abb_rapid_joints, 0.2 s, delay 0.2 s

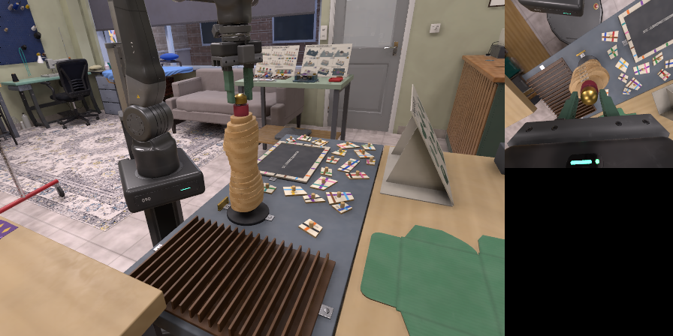R joints -37 11 88 0 82 27, 402 180 328, 0 0 -100, -18 98 0, 40. Torso joints 432. Base. Camera 1027 -102 464, -81 39 -43, 46 89 -5
MoveAbsJ [-37.5,10.9,87.8,0.0,81.5,27.1], vmax, fine, tool0;
g_MoveTo 40.1;
Set_torso [431.6];
Set_base [0.0,0.0,0.0];

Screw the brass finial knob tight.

MoveAbsJ [-37.6,10.9,87.9,-0.1,81.4,-21.4], vmax, fine, tool0;
Set_base [0.0,-0.1,0.0];
